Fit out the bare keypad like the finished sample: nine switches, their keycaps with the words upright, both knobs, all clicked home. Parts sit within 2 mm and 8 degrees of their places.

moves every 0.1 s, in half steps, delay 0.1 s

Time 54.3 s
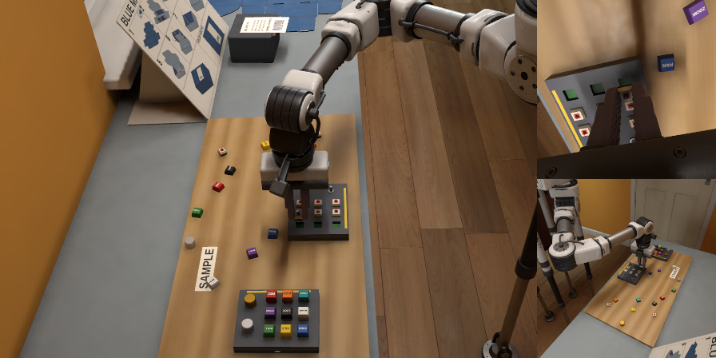C542 R495708451500600500400500507013e540652531

R501520498
R501524498
R501522498
R500522500
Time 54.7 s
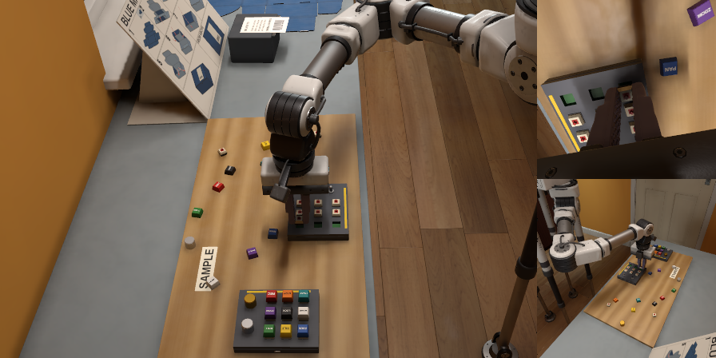C542 R495711451500600500400500506013e540653530

R500526500
R500520500500502500500
R500516500
R500506500
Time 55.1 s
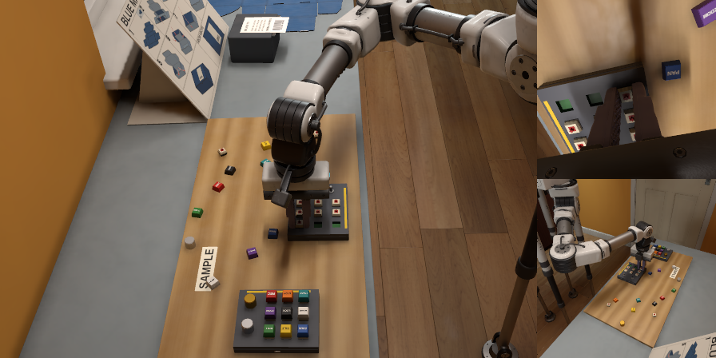C542 R495713451499600500400499507014e540654530

R500496500e500504500
R500492500
R500492500500500500500
hold
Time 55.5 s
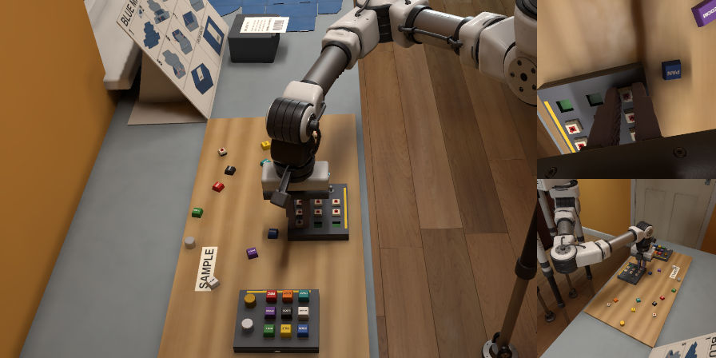C542 R495713451500600500400500507013e540655530

hold
hold
R501498498500500500510
R499500497500500500509
hold
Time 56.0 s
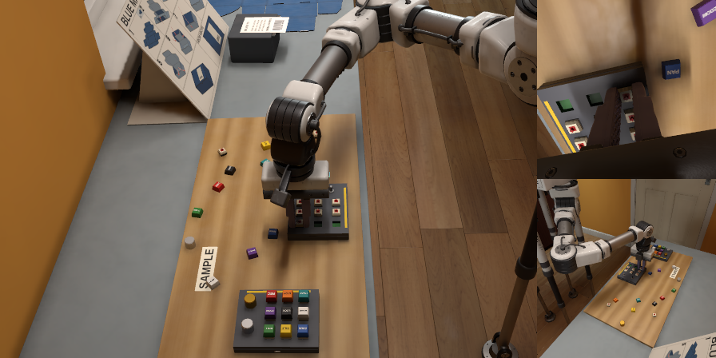C542 R495713451500600500400500507013e540655530

R500498500
hold
R501498503
R500486500
R501476507500500500504
